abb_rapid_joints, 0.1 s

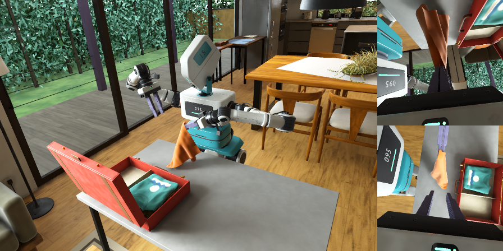R joints 128 44 -84 98 -46 98 -24, 363 -121 1102, -1 35 -94, 100 1 -1, 40. L joints 114 69 -92 127 -35 47 -40, 344 51 1048, 3 -89 -46, 100 4 1, 2. Torso joints 227. Base. Camera 1317 820 1672, -71 -55 -45, -58 81 -7
T_ROB_R: MoveAbsJ [128.4,43.7,-84.1,97.6,-45.6,98.0,-23.6], vmax, fine, tool0;
T_ROB_R: g_MoveTo 40.4;
T_ROB_L: MoveAbsJ [113.8,68.8,-92.0,126.5,-35.5,47.0,-40.1], vmax, fine, tool0;
T_ROB_L: g_MoveTo 2.0;
Set_torso [226.8];
Set_base [0.0,0.0,0.0];

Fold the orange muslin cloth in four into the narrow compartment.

T_ROB_R: MoveAbsJ [125.9,49.8,-82.9,100.6,-44.9,95.5,-26.6], vmax, fine, tool0;
T_ROB_L: MoveAbsJ [119.8,65.7,-92.7,123.3,-36.2,52.7,-34.8], vmax, fine, tool0;
T_ROB_L: g_MoveTo 3.0;
Set_base [-0.2,0.1,0.0];
